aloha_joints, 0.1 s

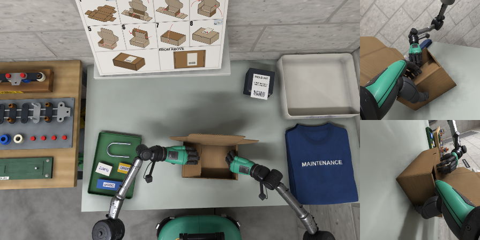R joints 52 50 -37 111 76 -58 -61, 570 -130 20, 55 5 -83, 0 100 6, 3, tips 14 33 124, 17 51 124, 5 51 125, -12 52 121, -27 53 108. L joints 79 41 -59 78 126 -73 -73, 564 78 62, -1 -42 -91, 12 90 -42, 58, tips 15 -12 125, 22 -85 125, 4 -85 125, -13 -81 122, -27 -83 109. Torso joints 155. Base. Camera 510 113 1211, 20 -1 -98, -3 -100 0
[1.373, 0.713, -1.032, 1.359, 2.190, -1.270, -1.270, 0.60, 0.015, -0.012, 0.125, 0.022, -0.085, 0.125, 0.004, -0.085, 0.125, -0.013, -0.081, 0.122, -0.027, -0.083, 0.109, 0.910, 0.878, -0.651, 1.931, 1.331, -1.006, -1.065, 0.03, 0.014, 0.033, 0.124, 0.017, 0.051, 0.124, 0.005, 0.051, 0.125, -0.012, 0.052, 0.121, -0.027, 0.053, 0.108, 0.155, 0.000, 0.000, 0.000]

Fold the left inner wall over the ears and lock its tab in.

[1.432, 0.693, -1.090, 1.365, 2.081, -1.272, -1.203, 0.52, 0.015, -0.018, 0.125, 0.021, -0.080, 0.125, 0.004, -0.082, 0.125, -0.013, -0.078, 0.122, -0.027, -0.080, 0.109, 0.888, 0.875, -0.658, 1.923, 1.322, -0.977, -1.089, 0.00, 0.019, 0.066, 0.109, 0.020, 0.036, 0.117, 0.005, 0.044, 0.121, -0.012, 0.049, 0.119, -0.027, 0.052, 0.108, 0.155, 0.000, 0.000, 0.000]
